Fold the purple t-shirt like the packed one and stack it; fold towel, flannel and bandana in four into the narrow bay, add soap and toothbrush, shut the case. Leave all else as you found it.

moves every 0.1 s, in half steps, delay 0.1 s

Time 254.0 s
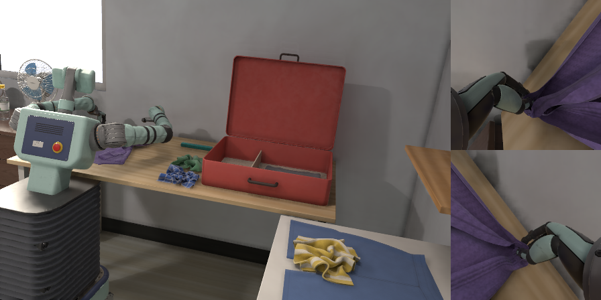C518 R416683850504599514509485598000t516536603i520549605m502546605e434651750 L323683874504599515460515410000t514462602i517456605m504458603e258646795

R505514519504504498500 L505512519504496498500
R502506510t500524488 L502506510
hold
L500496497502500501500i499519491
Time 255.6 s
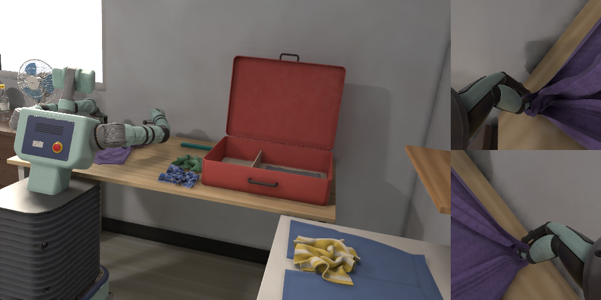C518 R417686855505599516511483598000t516536603i520549606m503546605e430652752 L324686879504598517462517409000t515462602i518456605m504458603e262648796

R500496500497500503500t497498500i498497499m501503499 L500496500t498504501i500498499m500494501
R500496500496500502500t496492502i498501500m500505500 L500496500497500500500t498510502i500493500m500491502
Rt496490502i498502500m500506500 L501496498496500502500t497511502m500492502
R500496500497500500500t497489501i498505499m500506500 Lt498512502i499492500m500492501
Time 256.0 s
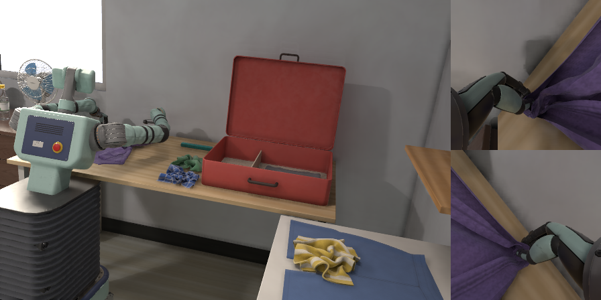C518 R417686855503599514511485598003t515533604i519549606m504549605e429652753 L325686879504599515462515409000t514465603i518453605m503453604e263647796

Rt499493500i499504500m500504500 L501496498497500500500t500506501i500495500m500495500
R501496498497500500500t500495500i500505500m500504500 L500496500497500500500t500505500i500495500m500495500
R501496498496500502500 L500496500497500500500
R498496499t500496500i501505500m500504500 L501496498496500502500t500505500i500496500m500496500
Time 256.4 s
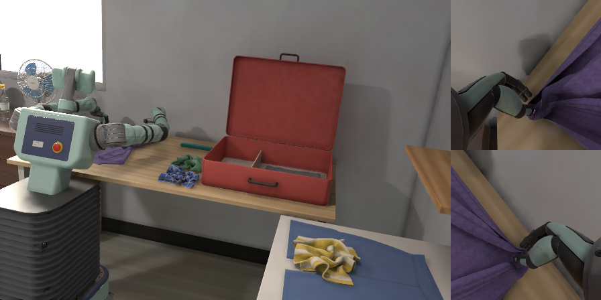C518 R417686856503599512511488599018t512524605i517554605m504555605e427651754 L325686880503599512462512408018t512476605i518445605m503445605e265647797

R498490499499500502500m500504500 L500492497m500497500
R500480497t500496500i500504500 L498480496t500504500i500496500m500496500
R501472496t500497500i500503500m500503500 L497472497t500503500i500497500m500497500
R501470496 L497470497
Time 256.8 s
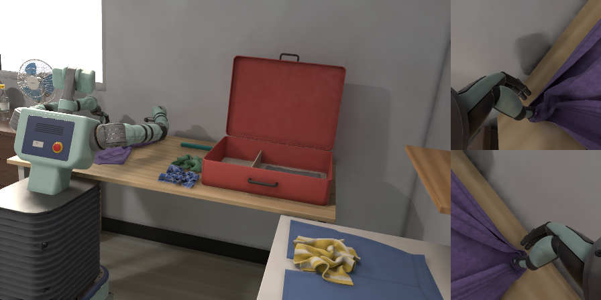C518 R417684856502599510511489599026t512520605i518559605m504559605e426650755 L325684880502599510462510408026t512480605i518441605m503441605e267646797

R501472496t500497500i500502500m500503500 L498470496t500503500i500497500m500497500
R501472496i500502500 L498470496i500498500m500498500
R498470483498498499500 L493470484500502500500
R494468454497496500500 L482470456497504500500
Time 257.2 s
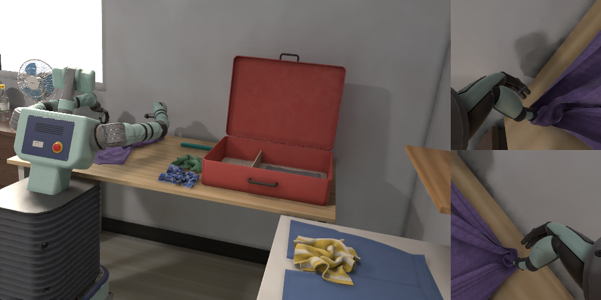C518 R418679856502599511511489599032t512517605i518562605m504562605e427647755 L324678880502599510462510408032t512483604i518438605m503438605e267643797

R492466428496494502500 L473468436494506501500e440484491
R490466421494494501500 L471466429493506502500
R491468423493494502500e543484463 L471466429493506502500
R492468426492492504500 L472468430493506502500
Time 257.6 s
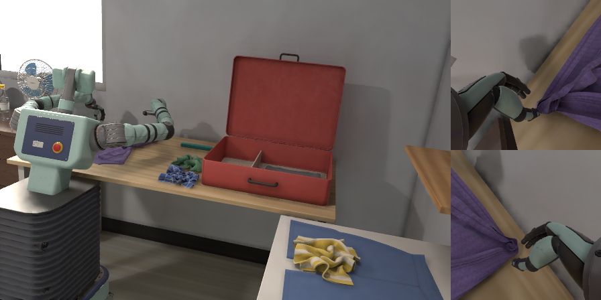C518 R416672843502600508508491599034t512516605i518562605m504563605e437647747 L320672868502600508458508410033t512484604i518438605m503438605e253640795

R492468426493492502500t500499500 L472468430493506502500t500501500i500499500m500499500
R492468426493494502500 L472468430493508502500
R492468426493494502500 L472468430493508502500
R492468426492494501500 L469468430492506501500
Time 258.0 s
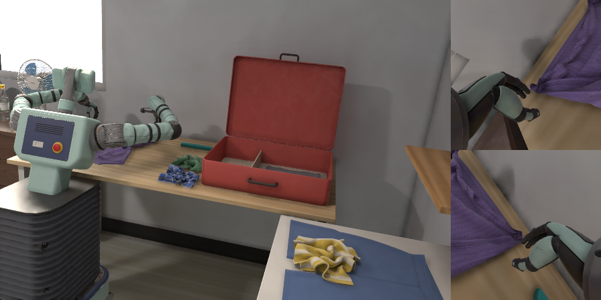C518 R414666827501600505503495600034t512516605i518563605m504563605e447642737 L314666853501600504454504412035t512484604i518437605m503437605e241635790

R493474440493494502500 L476474444492504501500
R496486468 L489486470
hold
R501498498497500500500
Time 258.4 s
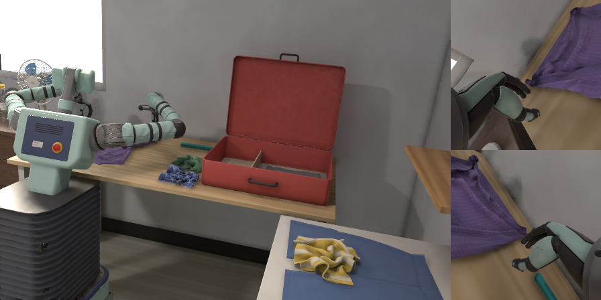C518 R413661815500600501499499600034t512516605i518563605m504563605e451638730 L309661842500600501451501413035t512484604i518437605m503437605e233631785

hold
hold
hold
hold
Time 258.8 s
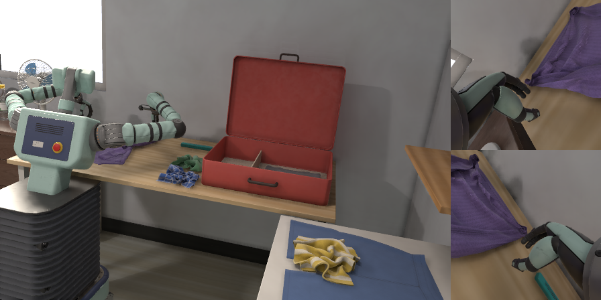C518 R413661815500600500499500600034t512516605i518563605m504563605e451638731 L309661842500600500451500413035t512484604i518437605m503437605e234631785

L500494497
hold
hold
hold
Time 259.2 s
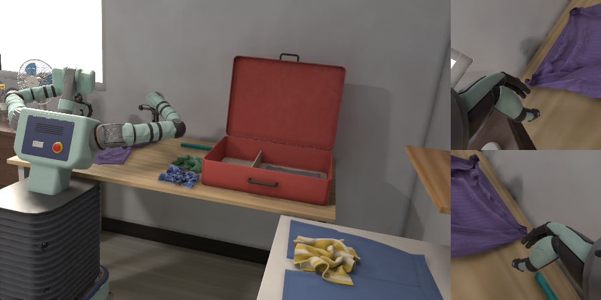C518 R413661815500600500499500600034t512516605i518563605m504563605e451638731 L309661842500600500451500413035t512484604i518437605m503437605e234631785

B498500500
B491500500
B480500500
B469500500
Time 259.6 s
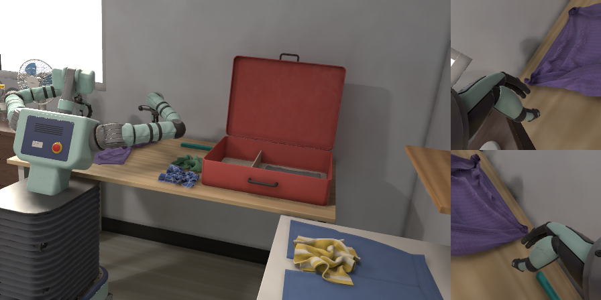C518 R413662813500600500499500600034t512516605i518563605m504563605e451638729 L308661840500600499451499413035t512484604i518437605m503437605e233631784

B459500500
B450500500
B443501500
R498498499 B438501500
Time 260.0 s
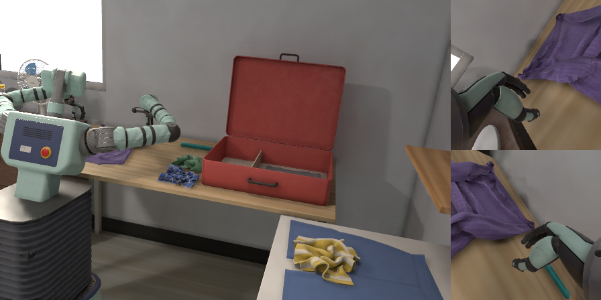C518 R407661793500600500499500600034t512516605i518563605m504563605e447638712 L303661821500600500451500413035t512484604i518437605m503437605e228630767

B436500500
B435500500
B436500500
B440500500
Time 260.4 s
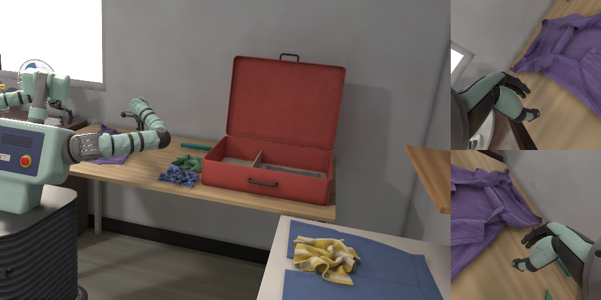C518 R400661766500600500499500600034t512516605i518563605m504563605e439638685 L295660793500600500451500413035t512484604i518437605m503437605e221631740

B445501500
B452501500
B461500500
B471500500
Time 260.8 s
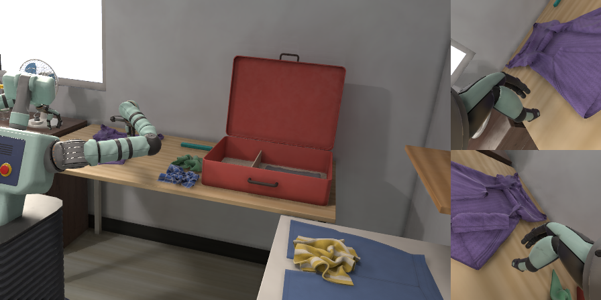C518 R393661743500600500499500600034t512516605i518563605m504563605e432638662 L289660771500600500451500413035t512484604i518437605m503437605e215631716

B481500500
hold
hold
hold
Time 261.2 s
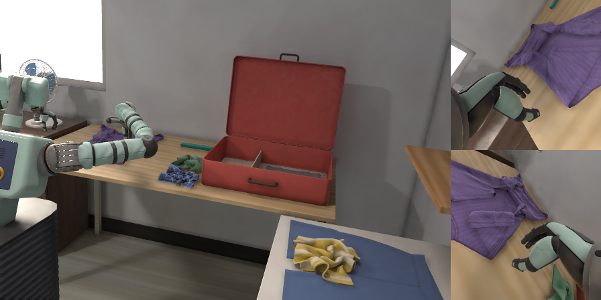C518 R392661737500600500499500600034t512516605i518563605m504563605e430638653 L288660764500600500451500413035t512484604i518437605m503437605e213631708

hold
hold
hold
hold
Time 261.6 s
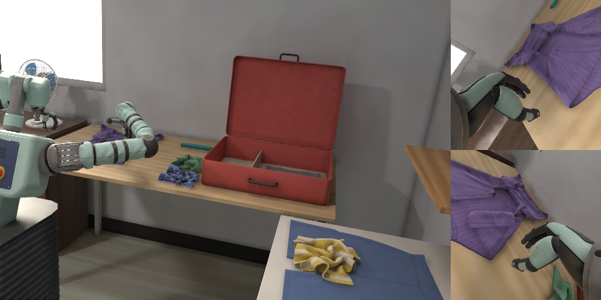C518 R392661737500600500499500600034t512516605i518563605m504563605e430638653 L287660765500600500451500413035t512484604i518437605m503437605e212631708

hold
hold
hold
R489506501500486500500
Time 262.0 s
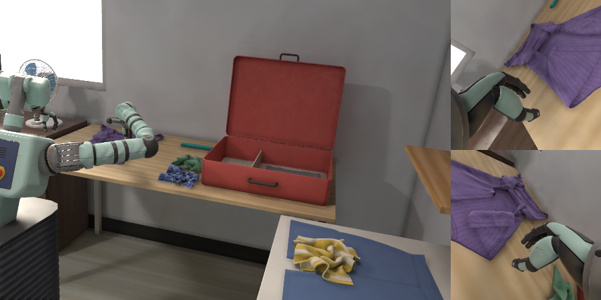C518 R392661738500600500499500600034t512516605i518563605m504563605e430638653 L288661765500600500451500413035t512484604i518437605m503437605e212631708

R478516508500472500500
R475520511500466500500
R475518511500466500500t500501500
R475518508502466501500
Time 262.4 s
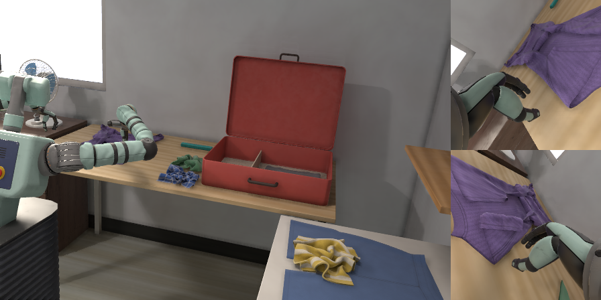C518 R388665740500600500479500598034t512516605i518563605m504563605e429641655 L288661765500600500451500413035t512484604i518437605m503437605e212631708

R475518508503466500500
R475518508501466498500
R477520509500466500500i500499500m500499500
R477520509500468500500
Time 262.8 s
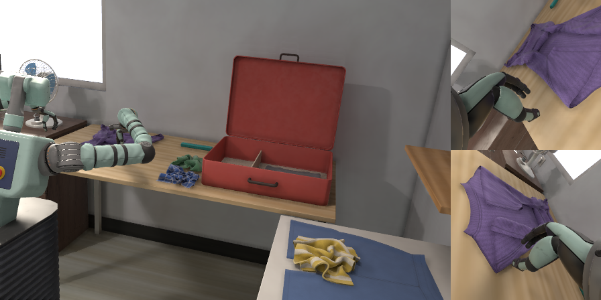C518 R382670742500600500454500589034t512516605i518563605m504563605e426646659 L288661765500600500451500413035t512484604i518437605m503437605e212631708

R475518508500468500500t500501500
R474518510500466500500
R477520509500468500500
R482524506500476500500
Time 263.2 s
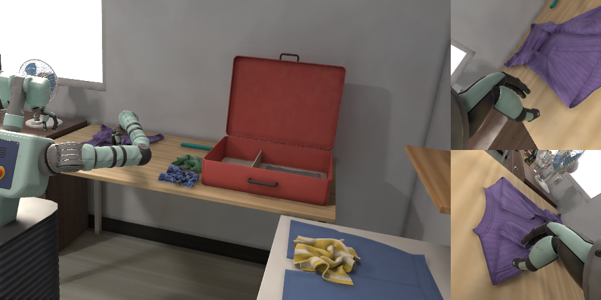C518 R377675745500600500433500574032t512517605i518562605m504562605e422651664 L288661765500600500451500413035t512484604i518437605m503437605e212631708

R486528504502484501500
R489532501502490501500
R489532501500490500500
R493524499
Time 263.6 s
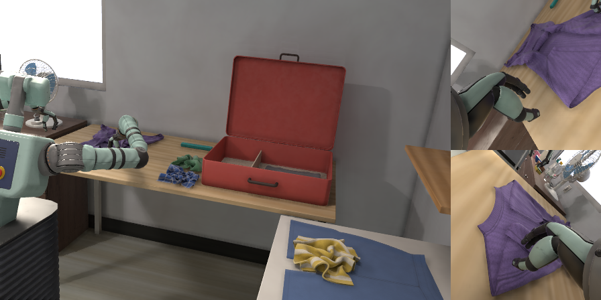C518 R374682746499600500424500565032t512517605i518562605m504562605e418655666 L288661765500600500451500413035t512484604i518437605m503437605e212631708

R497516497
R500510497
R501508498
R501504498
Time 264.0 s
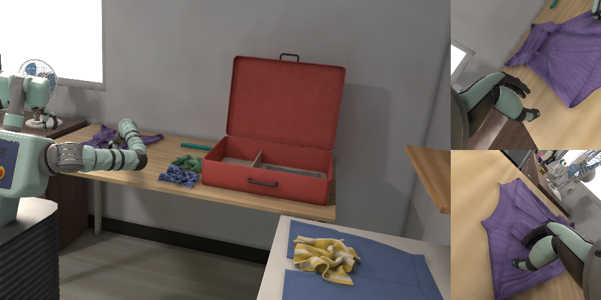C518 R373686746500600500423500564032t512517605i518562605m504562605e417658666 L288661765500600500451500413035t512484604i518437605m503437605e212631708

R500500497
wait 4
R500500497
R500502497
hold
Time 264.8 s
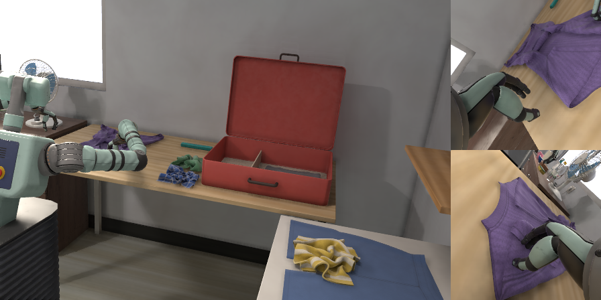C518 R373687746500600500423500564032t512517605i518562605m504562605e417658666 L288661765500600500451500413035t512484604i518437605m503437605e212631708

R501502498
hold
hold
R500504497
Rt501500500
hold
R501502498
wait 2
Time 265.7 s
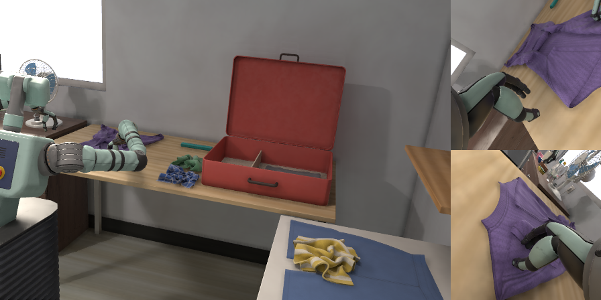C518 R373687746499600500423499564032t513517605i518561605m504561605e417659666 L287661765500600500451500413035t512484604i518437605m503437605e212631708

Rt500502499i500499500
Rt501510498i500494499m500497499
Rt501517496i499490498m500495499
Rt501519495i499488497m500494498
R500502497t501512497i500492498m500495499
Rt500503500i500497500m500497500
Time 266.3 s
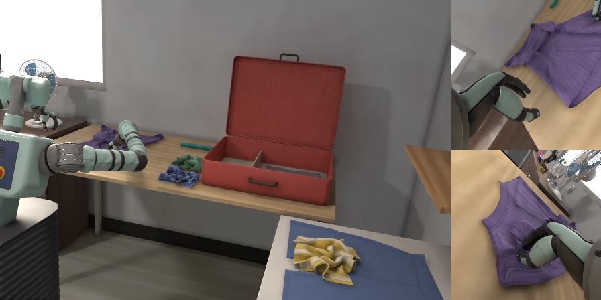C518 R373688746500600500423500564008t514533601i517551603m504557604e417659666 L288661765500600500451500413035t512484604i518437605m503437605e212631708

Rt500496502i500501501
R503502497t499494502i500502501m500499501
hold
Rt499495502i500503501m500499501
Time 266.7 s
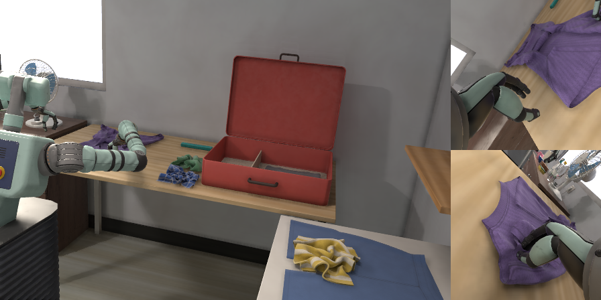C518 R373688746499600500423500564009t513531602i517551604m504555604e417659666 L287661765500600500451500413035t512484604i518437605m503437605e212631708

R500504497
Rt500495501i500503501m500500501
Rt500493501i501505501m500502501
R503504497t500492501i501506501m500503501
Rt500492502
Rt500493501i500505501m500503501
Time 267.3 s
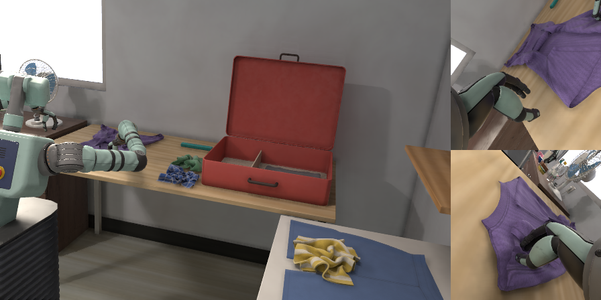C518 R373688746500600500423499564016t513526603i518554604m503556605e417659666 L287661765500600500451500413035t512484604i518437605m503437605e212631708

R501504498t500499501i500502501m500501501
Rt500504499i500498500m500499500
Rt501509498i500495499m500497499
R501502498t501512497i500494498m500497499
Rt501515495i499491497m500495499
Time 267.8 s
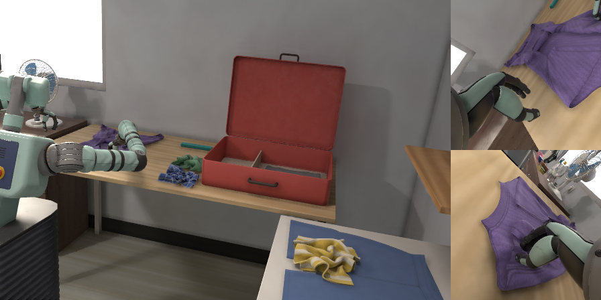C518 R373688746500600500423500564013t513529603i518553604m504555604e417659666 L287661765500600500451500413035t512484604i518437605m503437605e212631708

R500502497t502517493i499489496m500494498
R501502496t502517492i499488496m500493498
Rt502516492i500488495m500494498
R503502497t502515493i500488496
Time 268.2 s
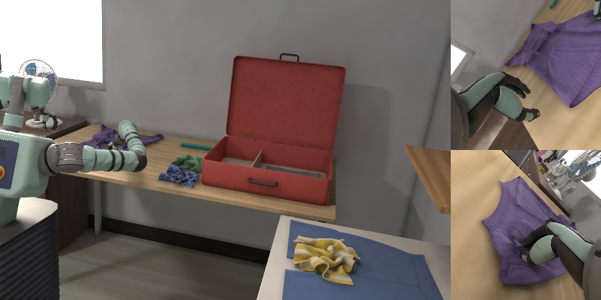C518 R373688746500600500423500564000t513537601i517549603m503550603e417659666 L287661765500600500451500413035t512484604i518437605m503437605e212631708

R501504498t502513494i500489496m500496499
Rt501511496i500490497
Rt501508497i500492498m500497500
Rt501512495i500490497m500496499
Rt501512495
Rt502518491i499486494m501493497
Rt502520490i499485493
R501502496
hold
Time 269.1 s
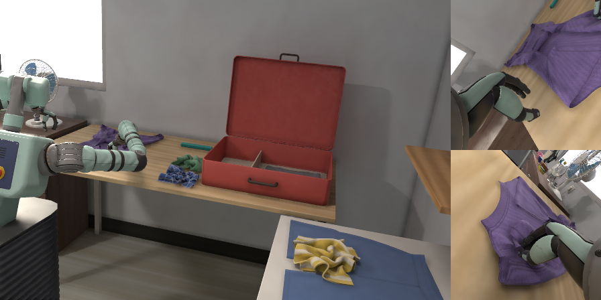C518 R373688746499600500423499564000t514537602i517549604m504549603e417659666 L287661765500600500451500413035t512484604i518437605m503437605e212631708

R501504498i499484493m500493497
hold
hold
Rt503520489m500493497
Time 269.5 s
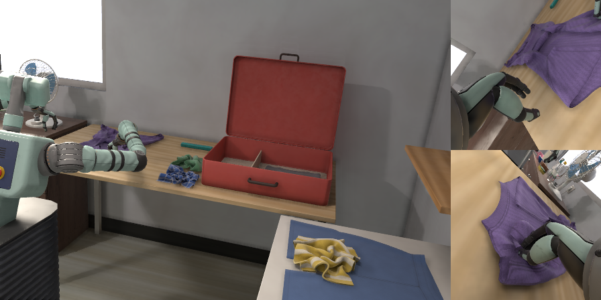C518 R373688746499600500423500564000t513537602i516549604m504548604e417659666 L287660765500600500451500413035t512484604i518437605m503437605e212631708

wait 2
R493498499
R484492500
R479486501
R477482499i501483493
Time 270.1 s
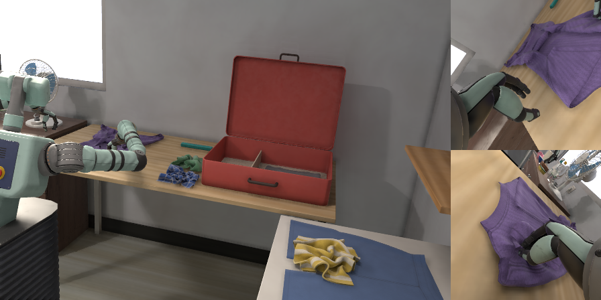C518 R371688747500600500423500564000t513537602i516549604m504548603e416659667 L288661765500600500451500413035t512484604i518437605m503437605e212631708

R477482499
R477484499t503521489m500493497
R476490501
R475496502
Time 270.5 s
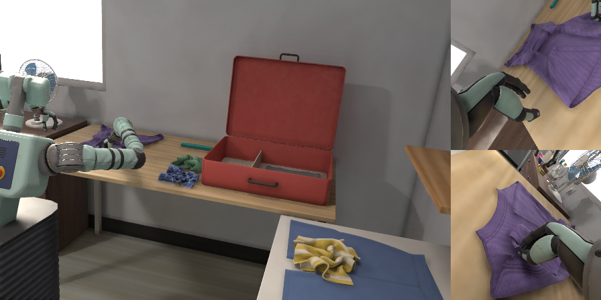C518 R366684747500600500423500564000t514536602i518549605m504548603e415657669 L287660765500600500451500413035t512484604i518437605m503437605e212631708

R473498501i499483492m501493497
R474498500
R474500500
R474500500m500493497
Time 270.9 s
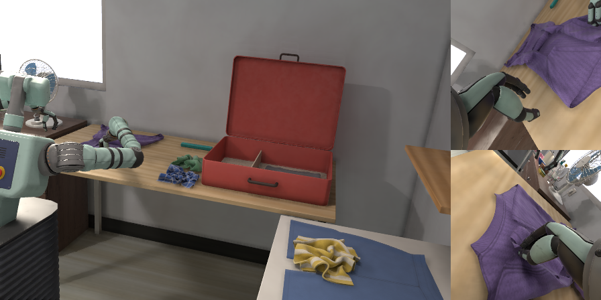C518 R361684748500600500423500564000t513537602i515549604m504547604e412657671 L288661765500600500451500413035t512484604i518437605m503437605e212631708

R477502499
R482504500
R482506500t504522489
R484506500
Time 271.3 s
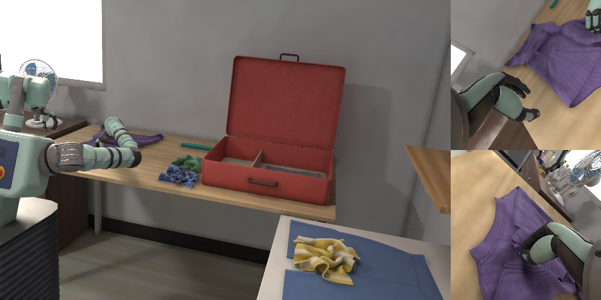C518 R356686748500600500423500564000t512537602i515549604m504547604e410658673 L287661765500600500451500413035t512484604i518437605m503437605e212631708

R490502500
hold
Ri502482492
hold
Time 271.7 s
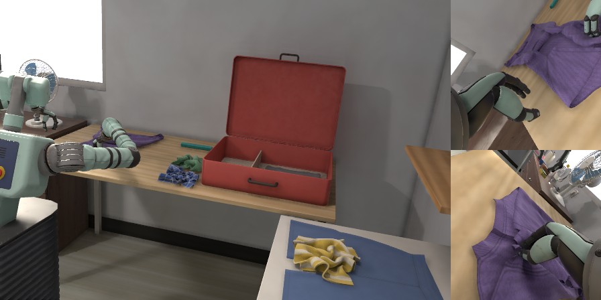C518 R353686749500600500423500564000t512537602i514549605m504547604e408658674 L287661765500600500451500413035t512484604i518437605m503437605e212631708

Rm500492497
Rt503522488
hold
Rt502522489i497484493
Rt501513494i497489496m500495498
R503498497t500499500i498499500m500501500
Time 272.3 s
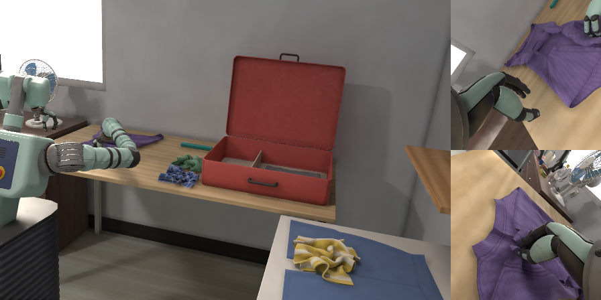C518 R353687749500600500423500564000t514536603i520547605m504547605e408658674 L287661765500600500451500413035t512484604i518437605m503437605e212631708

Rt499492502i499504501m500504501
R503498497t500491502m500504501
Rt500491501i500504500m500504500
Rt500496500
